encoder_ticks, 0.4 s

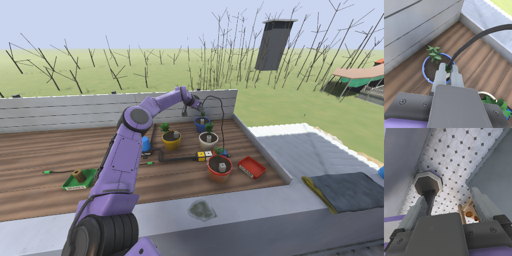R joints 159 -17 -58 79 73 -128 -4, 407 -422 374, 0 0 -100, 0 -100 0, 94. L joints 126 44 29 44 142 49 136, 737 529 192, 75 -7 -66, -9 -100 1, 12. Torso joints 732. Base. Head 41 33. Camera 118 60 548, 63 56 -54, 66 -75 0
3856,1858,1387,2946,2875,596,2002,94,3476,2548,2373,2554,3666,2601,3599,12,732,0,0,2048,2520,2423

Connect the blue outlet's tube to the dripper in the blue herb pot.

3856,1858,1387,2946,2875,596,2002,94,3461,2548,2388,2545,3672,2585,3597,0,732,0,0,2048,2518,2423
